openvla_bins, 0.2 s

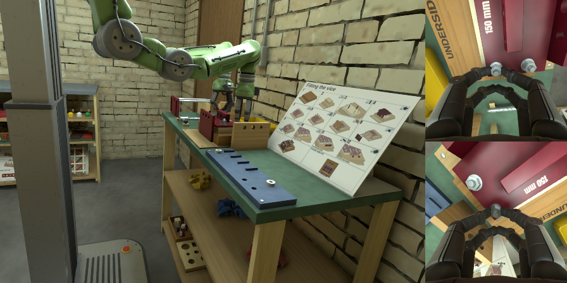R 116 -83 1016, -8 95 29, 23 -26 94, 11, tips 18 -14 146, 18 14 146, -18 6 143, -18 -5 143. L 38 -139 1177, -8 95 29, -97 -1 -24, 11, tips 18 13 146, 18 -14 146, -18 -5 143, -18 5 143. Base. Camera 1153, 8 -95 -29

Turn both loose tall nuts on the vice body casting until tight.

126 130 123 121 206 152 0 128 128 128 128 128 129 128 130 129 128 127 129 133 128 127 122 206 152 0 128 127 129 128 127 129 128 128 129 128 128 128 128 128 128
